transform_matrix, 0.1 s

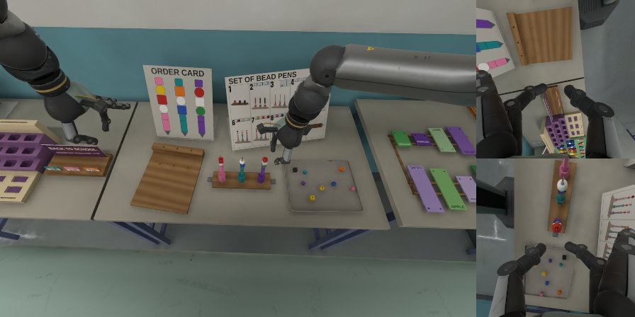R 483 -103 200, -6 19 -98, 98 22 -1, 30, tips 0 -25 145, 23 98 133, 0 23 147, -23 102 129. L 446 378 333, 0 -1 -100, -95 30 0, 27, tips 0 23 144, 23 -100 131, 0 -22 146, -23 -102 129. Base. Head 2 59. Camera 123 5 761, 52 2 -86, 4 -100 0
right matrix: -0.209 0.976 -0.055 0.483 0.957 0.216 0.192 -0.103 0.199 -0.013 -0.980 0.200; gripper: 0.030; thumb: 0.000 -0.025 0.145; index: 0.023 0.098 0.133; middle: 0.000 0.023 0.147; ring: -0.023 0.102 0.129
left matrix: -0.298 -0.955 0.002 0.446 -0.955 0.298 -0.009 0.378 0.008 -0.005 -1.000 0.333; gripper: 0.027; thumb: 0.000 0.023 0.144; index: 0.023 -0.100 0.131; middle: 0.000 -0.022 0.146; ring: -0.023 -0.102 0.129
base: 0.000 0.000 0.000
head: 0.035 1.023

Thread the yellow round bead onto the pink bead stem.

right matrix: -0.186 0.981 -0.057 0.481 0.961 0.193 0.198 -0.155 0.205 -0.018 -0.979 0.174; index: 0.023 0.101 0.131; middle: 0.000 0.022 0.147; ring: -0.023 0.102 0.130
left matrix: -0.298 -0.955 0.002 0.446 -0.955 0.298 -0.007 0.377 0.006 -0.004 -1.000 0.334; index: 0.023 -0.103 0.129
base: 0.000 0.000 0.001
